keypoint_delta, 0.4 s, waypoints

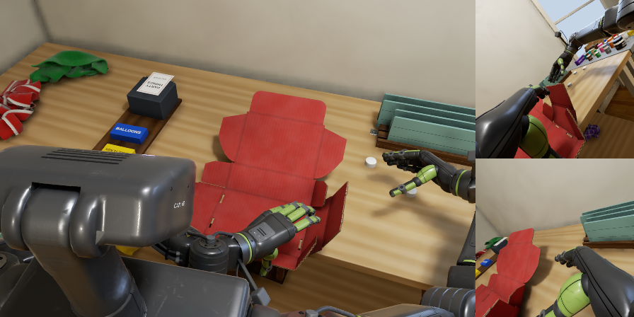R 350 697 639, -88 46 12, 13 0 99, 96, tips 15 -12 123, 21 104 125, 4 106 125, -13 107 121, -28 104 102. L 97 713 454, 39 87 30, -69 50 -53, 96, tips 15 32 111, 21 -123 113, 4 -124 114, -13 -123 111, -29 -116 93. Base. Camera 1618, -1 71 71, 100 2 0

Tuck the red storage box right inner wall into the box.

R445556526496484495486485488t500500500i500502500m500500500r500501500l500501499 L497529490534495519527466495t500495504i500509505m500507504r500506505l500503502 B500500500
